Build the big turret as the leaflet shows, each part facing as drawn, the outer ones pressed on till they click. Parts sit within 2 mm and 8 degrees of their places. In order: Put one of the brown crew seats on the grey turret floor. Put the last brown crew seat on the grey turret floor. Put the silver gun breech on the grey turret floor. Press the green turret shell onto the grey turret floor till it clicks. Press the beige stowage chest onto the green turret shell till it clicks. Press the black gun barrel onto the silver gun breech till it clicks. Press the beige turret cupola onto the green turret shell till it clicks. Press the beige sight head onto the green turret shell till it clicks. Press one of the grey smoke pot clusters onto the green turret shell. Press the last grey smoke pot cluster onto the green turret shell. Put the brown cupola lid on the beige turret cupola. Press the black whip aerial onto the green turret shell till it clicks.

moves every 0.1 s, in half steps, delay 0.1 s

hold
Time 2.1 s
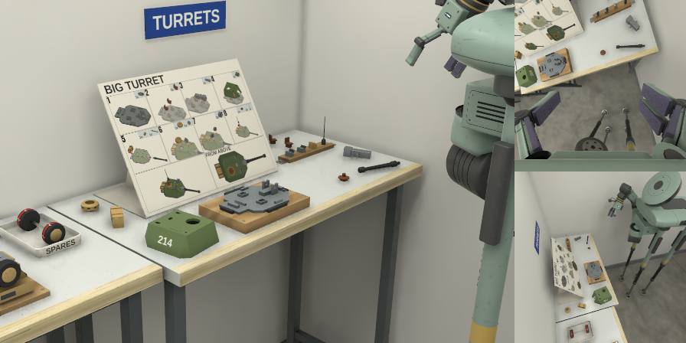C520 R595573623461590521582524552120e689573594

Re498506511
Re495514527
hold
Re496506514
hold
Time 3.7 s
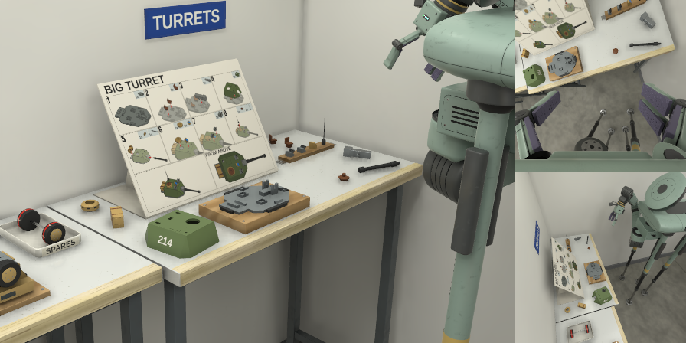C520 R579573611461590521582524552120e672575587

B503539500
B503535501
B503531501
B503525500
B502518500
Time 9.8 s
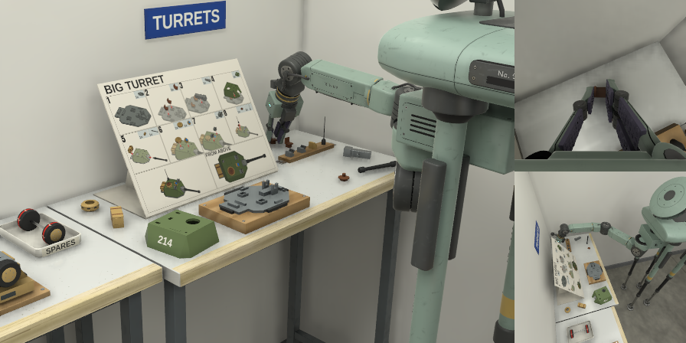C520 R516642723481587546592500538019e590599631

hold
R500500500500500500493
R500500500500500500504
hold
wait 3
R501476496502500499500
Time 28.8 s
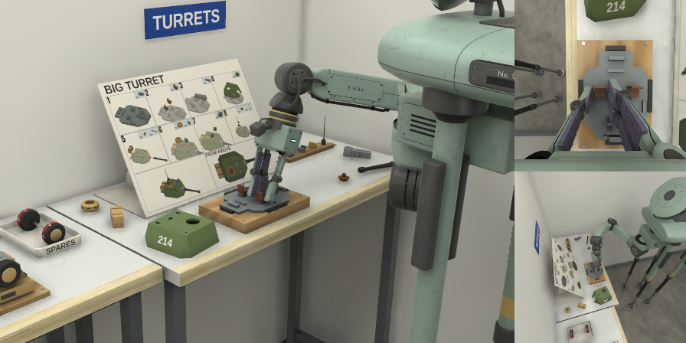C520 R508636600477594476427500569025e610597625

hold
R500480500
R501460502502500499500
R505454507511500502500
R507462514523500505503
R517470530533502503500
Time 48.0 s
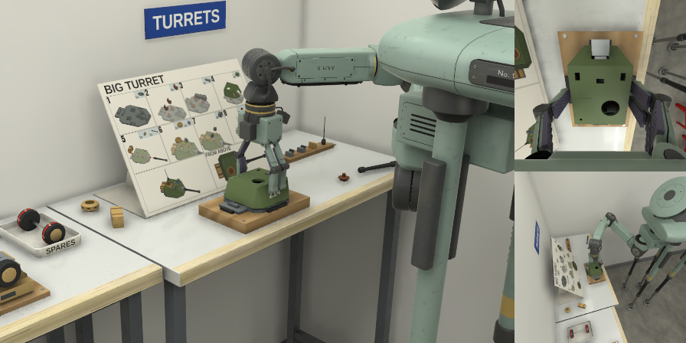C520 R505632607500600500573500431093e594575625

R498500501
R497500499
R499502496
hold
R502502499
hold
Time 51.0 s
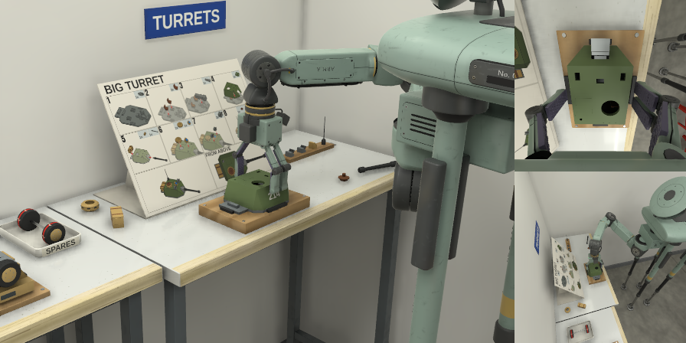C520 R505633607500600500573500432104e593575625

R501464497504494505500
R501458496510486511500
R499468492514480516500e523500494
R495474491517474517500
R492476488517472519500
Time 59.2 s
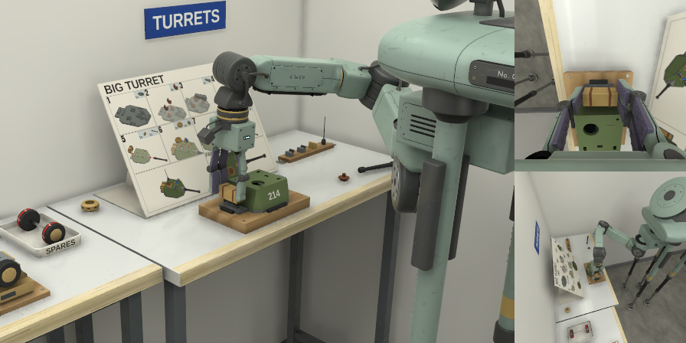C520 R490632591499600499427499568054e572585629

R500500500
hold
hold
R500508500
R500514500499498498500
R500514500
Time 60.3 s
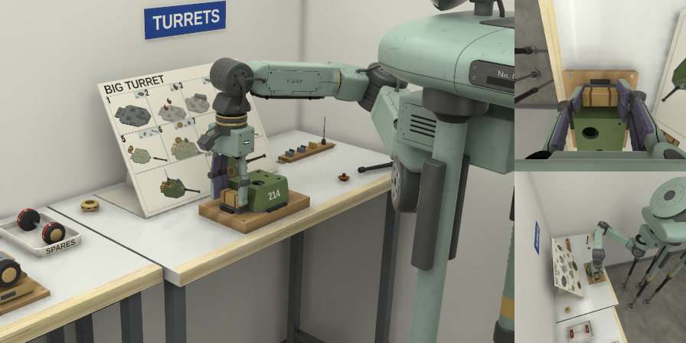C520 R490634591500600499426501568054e572586629

R501500497
R501502497
R502502499
R500502500
R501504502
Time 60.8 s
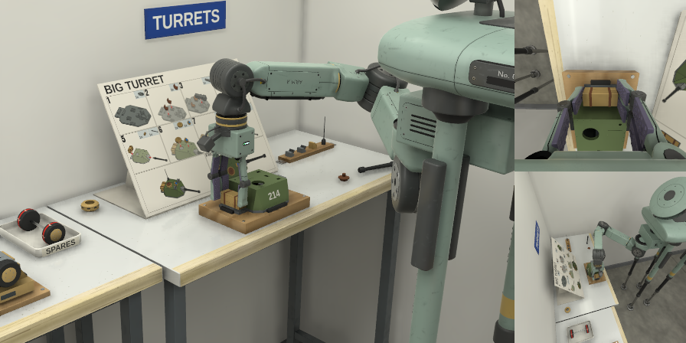C520 R491634591500600500427500568054e572586629

R498506501
hold
R500502500
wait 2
R500502500500500500508
hold
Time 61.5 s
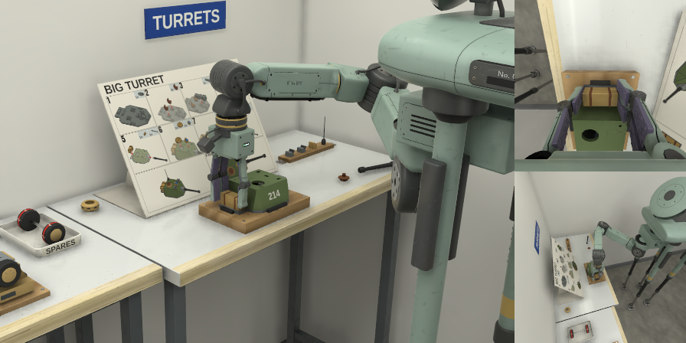C520 R490635591500600500426500568054e572587629

hold
hold
hold
hold
R500490500
R501474502
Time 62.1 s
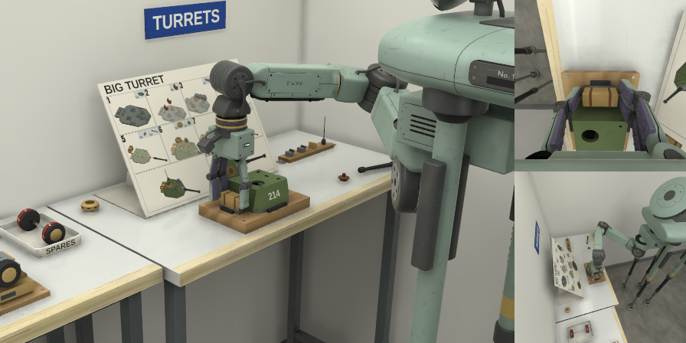C520 R490635591500600499427500568062e572586629

R503468501500500500490
R503476503
R501490504500502500478
R501496504
R503500501502500499485
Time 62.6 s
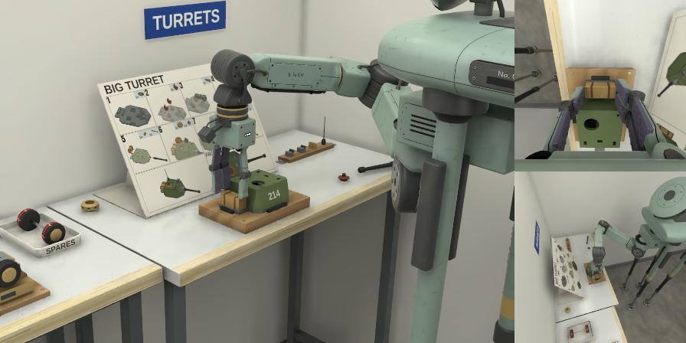C520 R491630592500600500427500568043e572584629

hold
R501504502500500500500
R501504502
R501506502
R500506500
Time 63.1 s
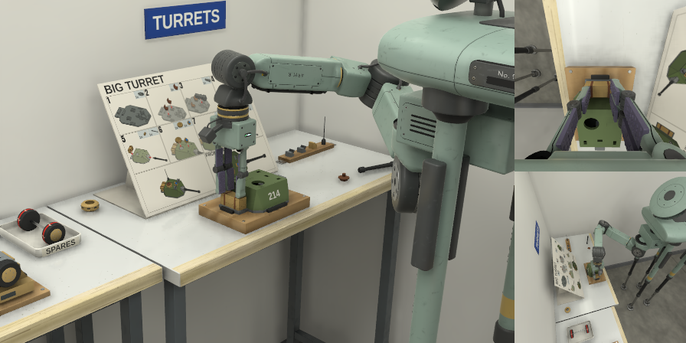C520 R491631592500600500427500568033e573584629

R500506500
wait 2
R500514500
R500522500
R500530500
R500540500e500526506
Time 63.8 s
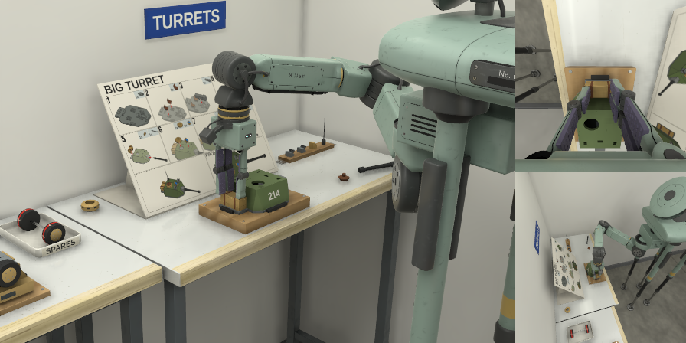C520 R491631592499600500427499568033e573584629

hold
R498536501499500498497
R498522501499500498508
R500508500
R500506500
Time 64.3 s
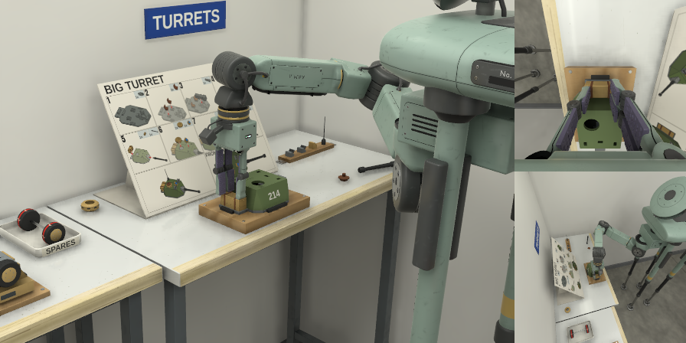C520 R491631592500600500427500568032e572585629

R500504500500500500510
hold
hold
R500504500500500500490
R500504500500500500490
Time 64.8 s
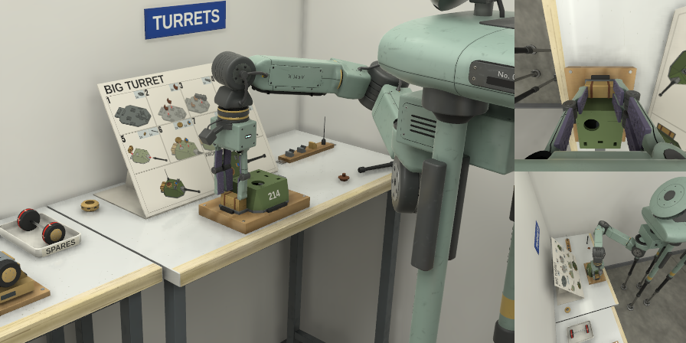C520 R491631592500600500427500568042e572585629

hold
hold
hold
R501484502
R504466505503500503500
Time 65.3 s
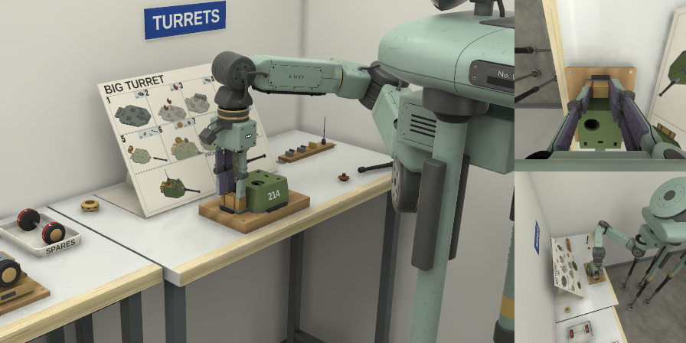C520 R491631592500600500427500568032e572585629

R519454519510500511500
R539454533517502519500
R558462549523504524500
R571474562525506523500
R583488572524506521500
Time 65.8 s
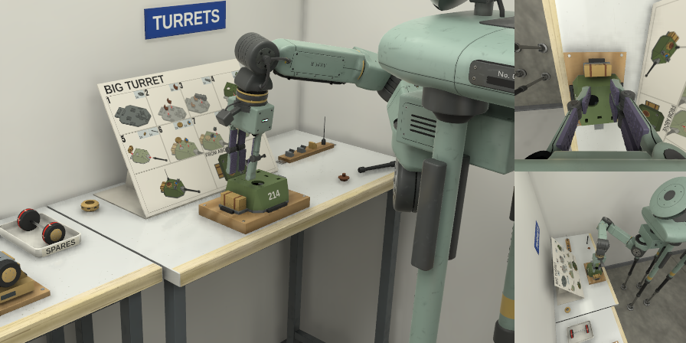C520 R501620600486598514430480568032e593582627

R584500574522508515497
R584510576520510508500
R587514577517512505496
R586516575513512502500e597544461
R584518576512512498500e586546461
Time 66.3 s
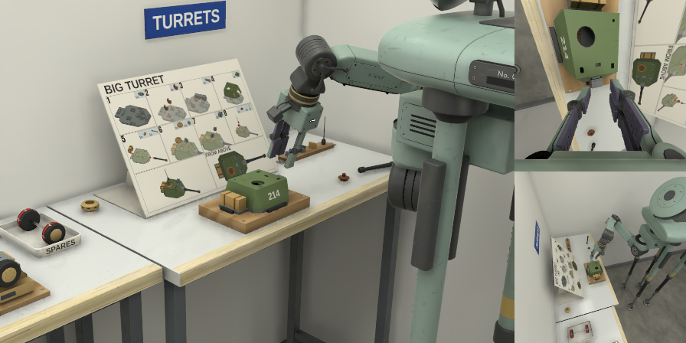C520 R523621619478592532438461568029e623592618

R583520577509512497500
R583520579507512495500
R583518579502514495500
R583516579499514492497
R583514579495512491500e547484453
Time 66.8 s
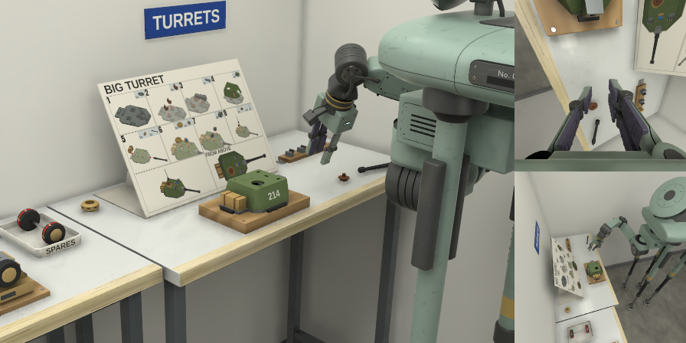C520 R545626639484591539445459573028e640601607

R583514577492512490500e540474458
R583514579487512492500
R581516577482510492500
R579520578476508492500
R579522578471506491500
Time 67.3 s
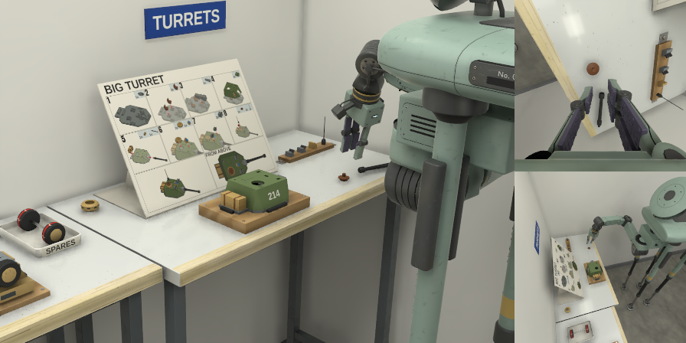C520 R567630659495596529449472582025e646598601

R575524573468504492500e482472515
R566524566468504494500e475466519
R550520552475504496500e473468520
R534516537480502499500e473472520
R516508520e484476510
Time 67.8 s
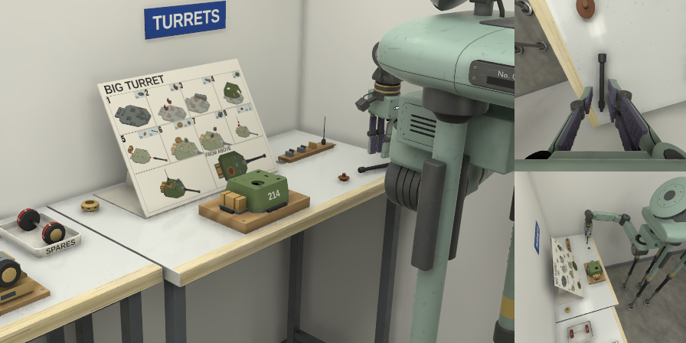C520 R584636676499600503452497588025e640592606

R505502507497500499500e494490502
hold
hold
R500512500
R500526500
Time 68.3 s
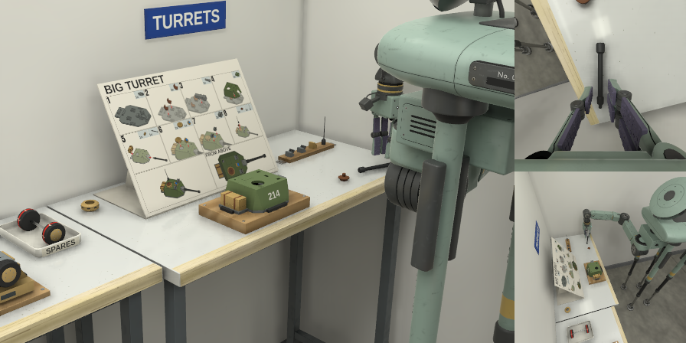C520 R585637677500600500452500588025e639591606

R500532500
R500528500
R499522498
R500520500
R500512500
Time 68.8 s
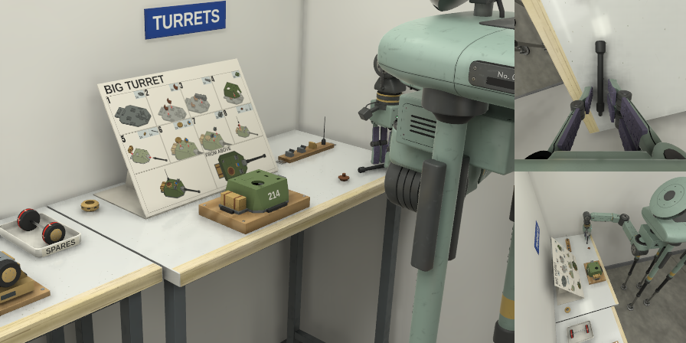C520 R585644677500600500452500588025e640594606

hold
hold
R500500500500500500475
hold
hold
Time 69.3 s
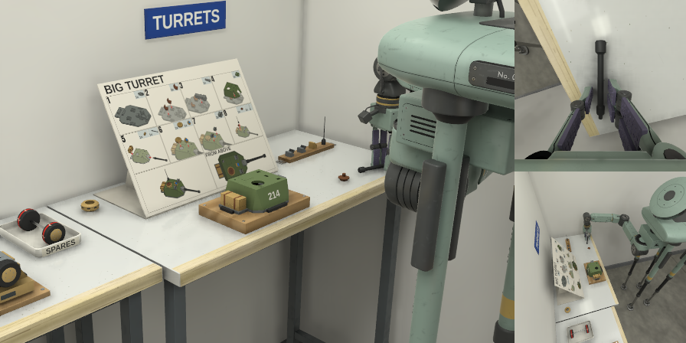C520 R585645677500600500452500588020e640595606

hold
hold
hold
hold
hold
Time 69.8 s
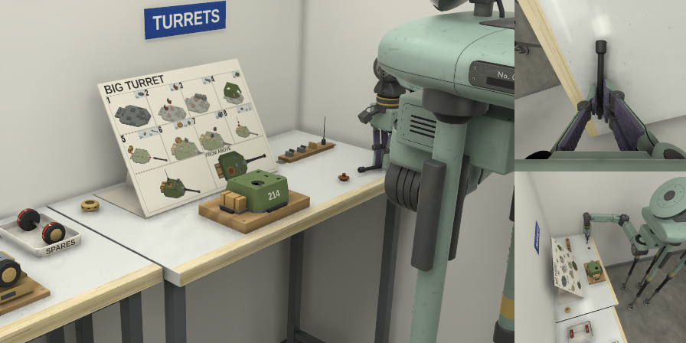C520 R585645677500600500452500588009e640595606

hold
hold
R500488500506504500500
R500476500513510500500
R497474499522516501500
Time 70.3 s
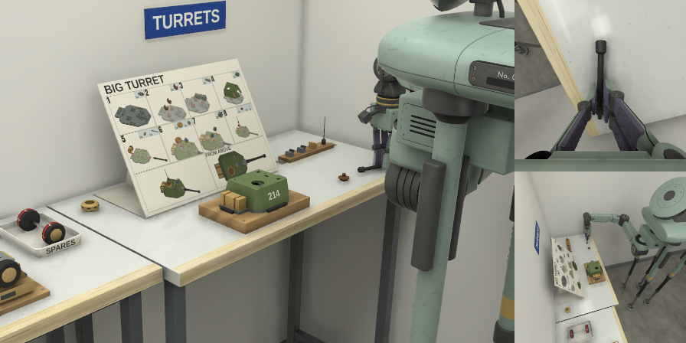C520 R585643677500600503454498589009e641593605

R496480499527522503500
R495486498527526505500
R494488494528528507500
R488488491526530508500
R485488488523530511500
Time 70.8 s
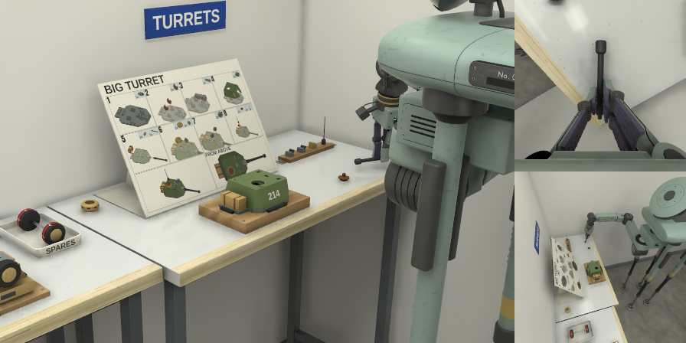C520 R584639676500597526474475593009e648592597

R482490485519532512500
R481492483516532515500
R476492481514534516500
R475492477512534517500
R474492475509534518500
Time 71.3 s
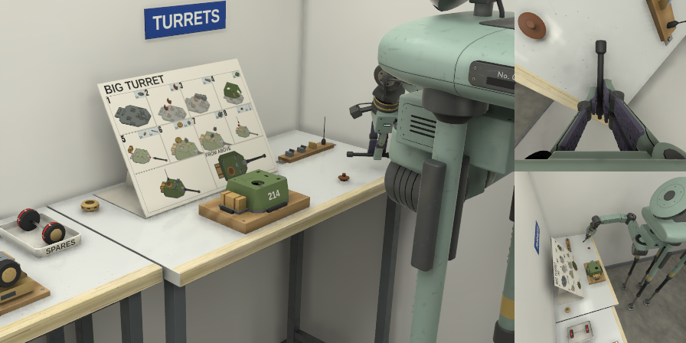C520 R579636672499591541506459591009e651592593

R472492474507534521500e504512499
R472494474506534521500
R470494475503532520500
R469494473501534521500
R469494473499534522500
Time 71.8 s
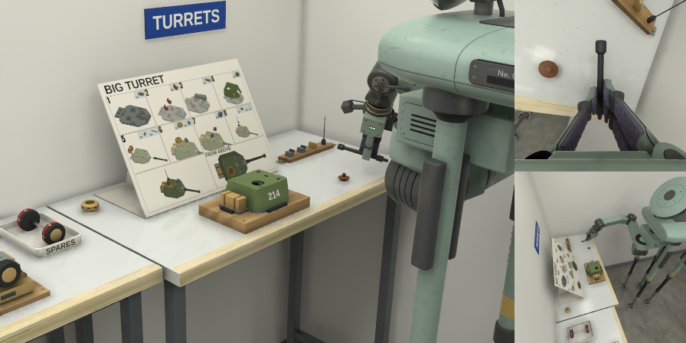C520 R571634665496588547540458582009e651594593

R471496472499534522500
R469496473497532522500
R469496473497532522500
R469496473497534522500
R469496473495534523500
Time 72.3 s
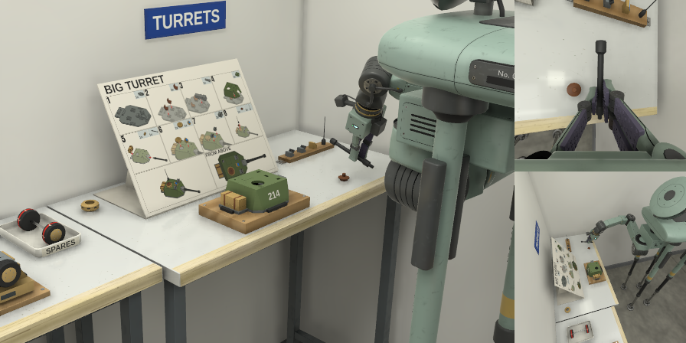C520 R563633658493588548569470565009e649595596

R469494473495532523500
R470494475495532521500
R468496475493534522500
R468496475493534522500
R470496475493532522500
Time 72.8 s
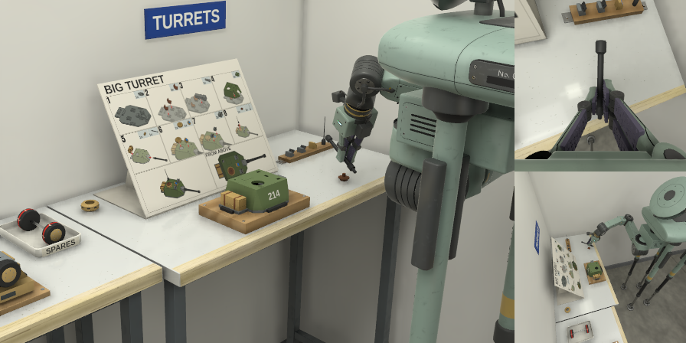C520 R555632651490588546590488541009e646596600

R470496475492532520500
R468496475492534520500
R469496477490534520500
R468496475490534519500
R469496477487534517500
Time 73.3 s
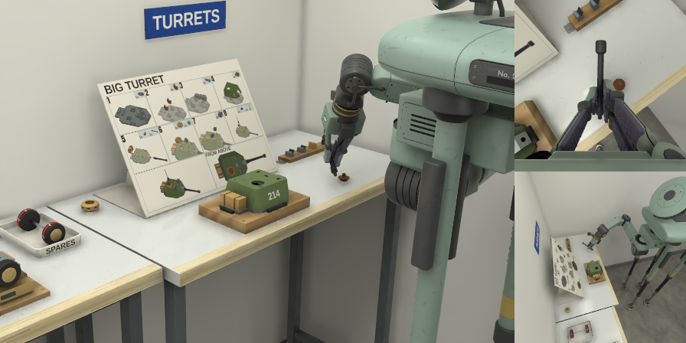C520 R546631644487589543599509510009e641595606

R469498477486534515500
R469500477485534516500
R469500479484534514500
R471502478483532510500
R472504480480532509500
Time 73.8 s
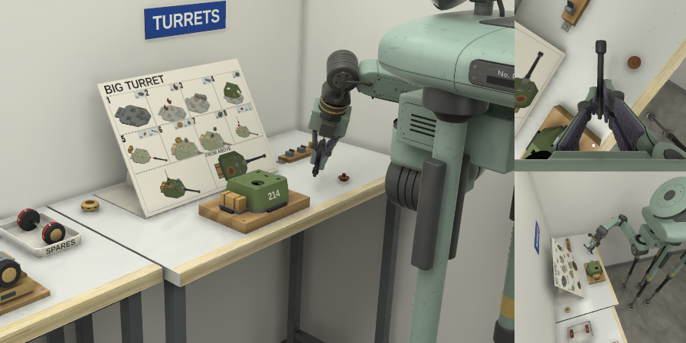C520 R538630639487593536596521480009e633594612

R474506480479532506500
R474506482475532502500e459500527
R477506483475532501500e458500526
R478510485474530499500e463496522
R483510487475528494500e467474514
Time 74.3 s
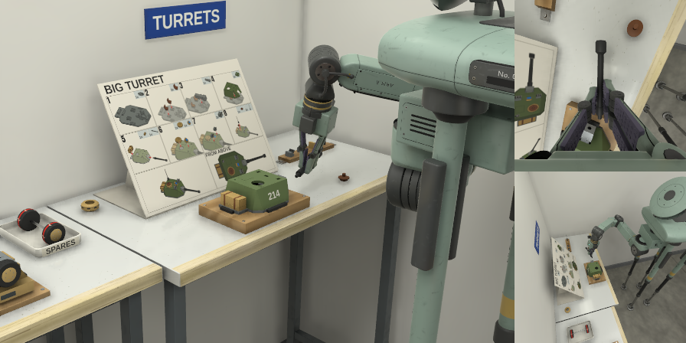C520 R532632635492598519585516450009e623593618

R485510488474526492500e469462509
R488508491478522493500e473472508
R492508494483516493500e477486508
R495506498490508497500
hold
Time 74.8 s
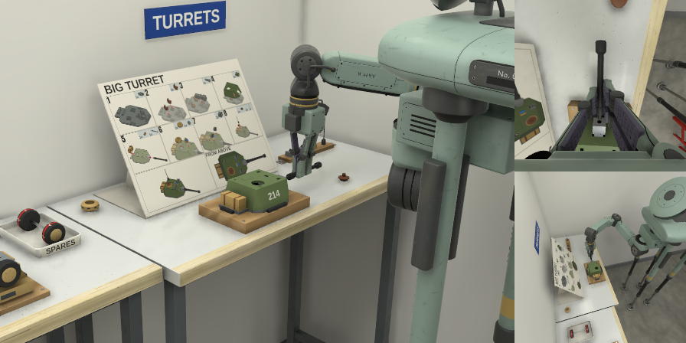C520 R529634632500600500574500433009e617587621

hold
hold
R495500493
R491498486
R492498488
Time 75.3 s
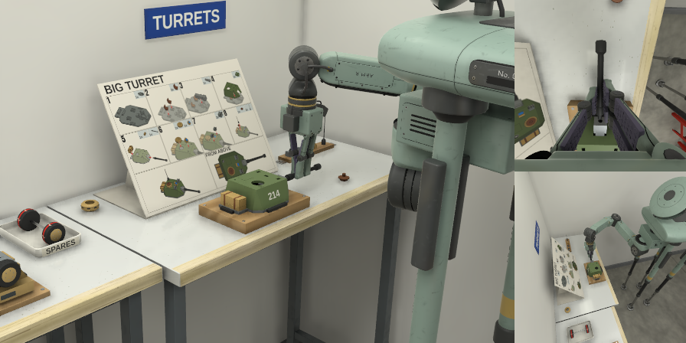C520 R527634631500600500574500433009e616587621

R496498495
R498500501
hold
R498502501
R499502498
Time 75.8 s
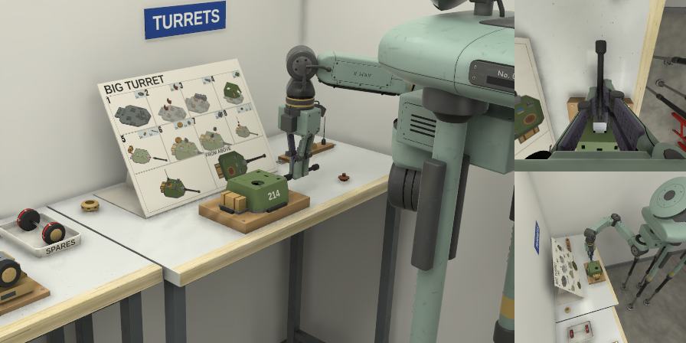C520 R527634631500600500574500433009e616587621

R501500497
R501498497
hold
R497500499
R494500494
R490498489
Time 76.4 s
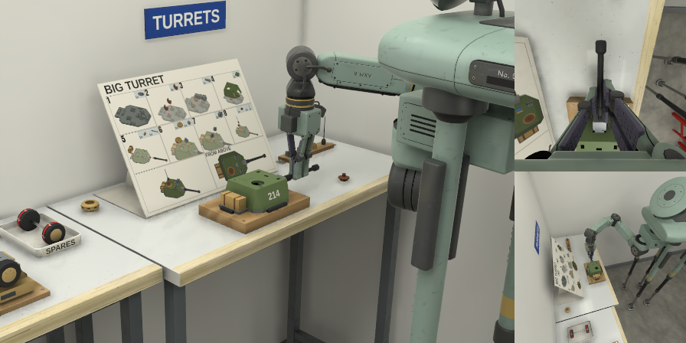C520 R527634630500600500574500433009e616586621

R489498487
R489500487
R490500489
R490500489
R490500489498500501500
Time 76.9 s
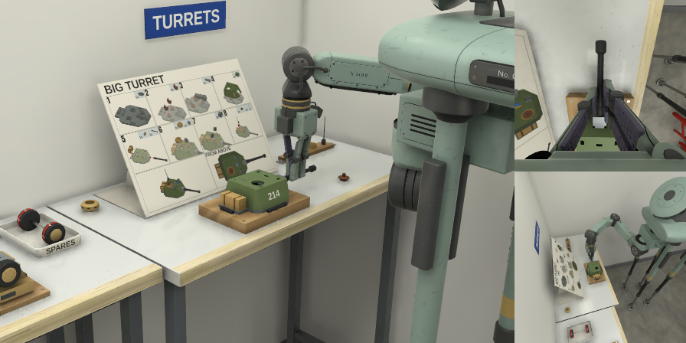C520 R525634628500600501574500432009e614585622

hold
R497502497
R504502505
R504500505
R503500503
